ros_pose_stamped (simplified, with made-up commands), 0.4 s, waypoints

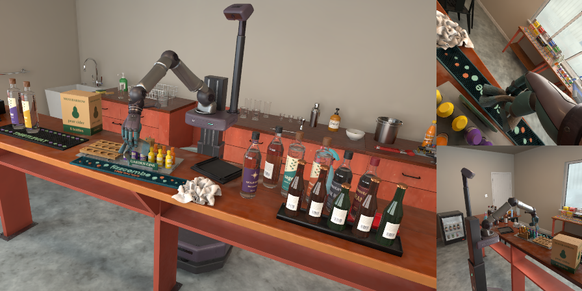R 720 -55 144, -1 0 -100, 93 37 -1, 8, tips 21 32 125, 22 57 126, 4 53 126, -13 48 122, -27 50 109. Base. Camera 1827 760 674, -88 -32 -35, -37 92 9
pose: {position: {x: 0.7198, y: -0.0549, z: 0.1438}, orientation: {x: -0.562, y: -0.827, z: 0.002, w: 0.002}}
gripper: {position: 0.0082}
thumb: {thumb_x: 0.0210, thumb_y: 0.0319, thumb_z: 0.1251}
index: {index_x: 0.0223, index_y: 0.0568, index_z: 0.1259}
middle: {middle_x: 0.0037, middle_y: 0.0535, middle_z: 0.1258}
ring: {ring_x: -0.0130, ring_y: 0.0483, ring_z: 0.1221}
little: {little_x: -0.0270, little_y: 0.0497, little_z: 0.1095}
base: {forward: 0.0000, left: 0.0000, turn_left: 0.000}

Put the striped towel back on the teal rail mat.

pose: {position: {x: 0.7551, y: -0.0354, z: 0.0464}, orientation: {x: -0.538, y: -0.843, z: -0.001, w: -0.002}}
gripper: {position: 0.0000}
thumb: {thumb_x: 0.0181, thumb_y: 0.0583, thumb_z: 0.1146}
index: {index_x: 0.0204, index_y: 0.0418, index_z: 0.1198}
middle: {middle_x: 0.0041, middle_y: 0.0469, middle_z: 0.1221}
ring: {ring_x: -0.0129, ring_y: 0.0481, ring_z: 0.1220}
little: {little_x: -0.0271, little_y: 0.0496, little_z: 0.1095}
base: {forward: 0.0001, left: 0.0005, turn_left: 0.000}
